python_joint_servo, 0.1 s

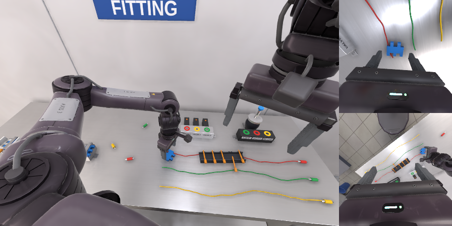R joints 146 11 -102 97 -84 54 173, 374 9 444, 0 0 -100, 0 100 0, 110. L joints 80 57 -99 104 -74 -9 -131, 438 270 57, 0 0 -100, -100 -6 0, 76. Torso joints 854. Base. Camera 124 49 669, 60 41 -69, 57 -82 0
right.servo_j([2.546, 0.192, -1.772, 1.699, -1.469, 0.945, 3.023])
right.gripper.move(0.110)
left.servo_j([1.395, 1.003, -1.723, 1.809, -1.297, -0.162, -2.294])
left.gripper.move(0.076)
torso.move(0.854)
base.move(0.000, 0.000, 0.000)

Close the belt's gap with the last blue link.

right.servo_j([2.546, 0.191, -1.771, 1.698, -1.469, 0.945, 3.024])
left.servo_j([1.389, 1.002, -1.725, 1.804, -1.290, -0.165, -2.298])
base.move(0.000, 0.000, -0.001)
